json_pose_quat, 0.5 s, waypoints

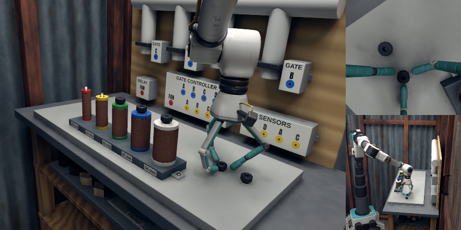R 361 -612 861, 0 0 -100, -5 100 0, 38, tips 0 -25 167, 23 13 168, -21 13 168. Base. Camera -221 -640 1196, 91 24 -32, 28 -96 7
{"arm": {"position": [0.361, -0.612, 0.861], "rotation": [0.000, 0.027, -1.000, -0.001], "gripper": 0.038, "thumb": [0.000, -0.025, 0.167], "index": [0.023, 0.013, 0.168], "middle": [-0.021, 0.013, 0.168]}, "base": [0.000, 0.000, 0.000]}

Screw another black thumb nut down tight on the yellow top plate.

{"arm": {"position": [0.361, -0.613, 0.859], "rotation": [0.000, 0.027, -1.000, 0.000], "gripper": 0.028, "thumb": [0.000, -0.020, 0.168], "index": [0.018, 0.011, 0.168], "middle": [-0.017, 0.010, 0.168]}}
